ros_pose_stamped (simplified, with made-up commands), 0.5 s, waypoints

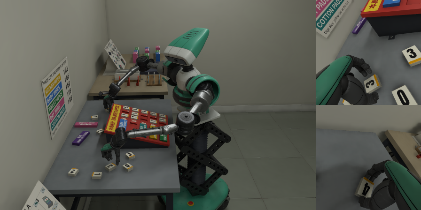R 504 -400 22, 0 1 -100, 24 -97 -1, 41, tips 15 19 124, 24 75 126, 7 75 125, -10 40 63, -21 39 57. L 627 309 51, -1 0 -100, -42 91 0, 47, tips 15 -16 124, 24 -77 125, 6 -78 125, -10 -40 66, -21 -39 59. Base. Camera 866 1667 967, -31 -86 -41, -94 35 -2
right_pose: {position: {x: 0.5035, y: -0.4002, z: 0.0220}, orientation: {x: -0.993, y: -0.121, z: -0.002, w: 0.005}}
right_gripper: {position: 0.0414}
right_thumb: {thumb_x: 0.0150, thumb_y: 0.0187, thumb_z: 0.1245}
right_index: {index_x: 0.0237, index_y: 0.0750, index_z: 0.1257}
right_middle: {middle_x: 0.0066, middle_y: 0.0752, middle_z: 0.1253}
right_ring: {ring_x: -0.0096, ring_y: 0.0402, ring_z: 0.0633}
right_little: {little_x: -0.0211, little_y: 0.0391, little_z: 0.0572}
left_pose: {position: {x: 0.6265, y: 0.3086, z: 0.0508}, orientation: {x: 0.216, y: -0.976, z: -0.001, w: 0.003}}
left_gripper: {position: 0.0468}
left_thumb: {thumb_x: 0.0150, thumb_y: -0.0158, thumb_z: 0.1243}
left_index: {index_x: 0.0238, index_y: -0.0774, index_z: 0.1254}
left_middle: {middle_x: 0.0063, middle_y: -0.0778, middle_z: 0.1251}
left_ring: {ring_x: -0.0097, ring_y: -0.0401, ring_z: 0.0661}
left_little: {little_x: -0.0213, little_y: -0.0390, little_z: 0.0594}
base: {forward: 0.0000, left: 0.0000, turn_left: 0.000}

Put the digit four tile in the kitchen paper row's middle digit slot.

right_pose: {position: {x: 0.5007, y: -0.3909, z: 0.0672}, orientation: {x: -0.980, y: -0.197, z: -0.005, w: -0.001}}
right_gripper: {position: 0.0264}
right_thumb: {thumb_x: 0.0159, thumb_y: 0.0344, thumb_z: 0.1214}
right_index: {index_x: 0.0227, index_y: 0.0657, index_z: 0.1234}
right_middle: {middle_x: 0.0065, middle_y: 0.0660, middle_z: 0.1230}
right_ring: {ring_x: -0.0095, ring_y: 0.0402, ring_z: 0.0591}
right_little: {little_x: -0.0208, little_y: 0.0401, little_z: 0.0529}
left_pose: {position: {x: 0.6263, y: 0.3083, z: 0.0510}, orientation: {x: 0.216, y: -0.976, z: -0.001, w: 0.003}}
left_gripper: {position: 0.0465}
left_thumb: {thumb_x: 0.0152, thumb_y: -0.0156, thumb_z: 0.1243}
left_index: {index_x: 0.0238, index_y: -0.0773, index_z: 0.1254}
left_middle: {middle_x: 0.0063, middle_y: -0.0785, middle_z: 0.1248}
left_ring: {ring_x: -0.0098, ring_y: -0.0402, ring_z: 0.0660}
left_little: {little_x: -0.0208, little_y: -0.0393, little_z: 0.0593}
base: {forward: 0.0000, left: 0.0001, turn_left: 0.000}
